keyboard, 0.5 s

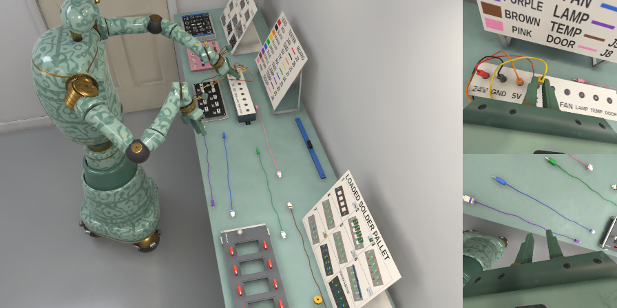R -189 1276 1330, 32 94 -12, 66 -31 -69, 26. L -34 1340 1798, 67 73 14, 18 1 -98, 11. Base. Camera 1448, -4 73 68, 100 5 0

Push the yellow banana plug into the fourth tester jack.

R> d2 r1 s11 k1 q1 j1 L> d1 f10 x11
